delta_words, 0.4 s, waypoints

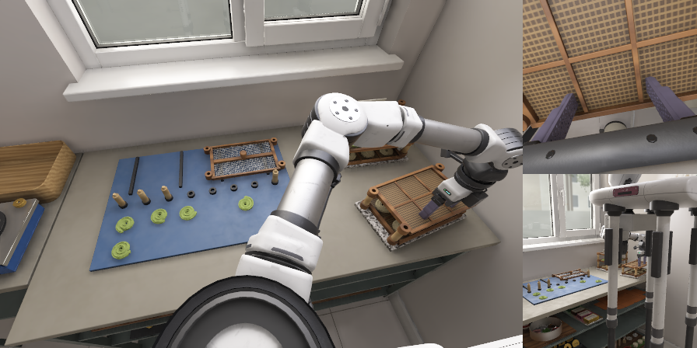R 481 546 332, 0 100 0, 93 0 38, 89. Base. Head -10 50. Camera 1402, 0 77 64, 100 0 0

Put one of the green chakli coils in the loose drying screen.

R left 11 up 23 cw 2 B500500500
